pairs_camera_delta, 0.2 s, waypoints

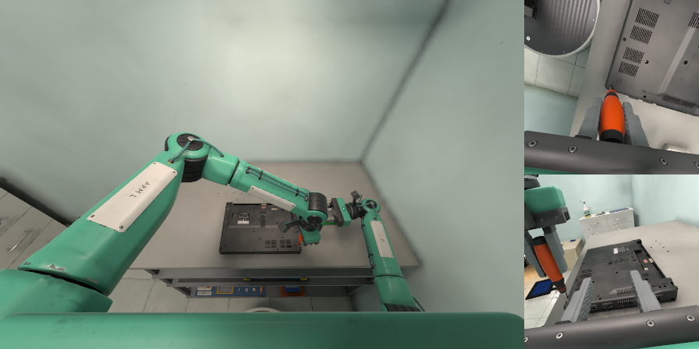R 227 163 732, -99 9 8, -1 -72 69, 50. L 151 241 654, 0 69 72, -13 -71 69, 26. Base. Head 0 46. Camera 759, 0 -69 -72

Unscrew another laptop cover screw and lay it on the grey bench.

R: position x=+0 y=+0 z=+0 | L: position x=+0 y=+0 z=+0 rotation rx=-0.1 ry=+20.8 rz=+21.6 grip=-26 | base forward=+0 left=+0 turn_left=+0.0
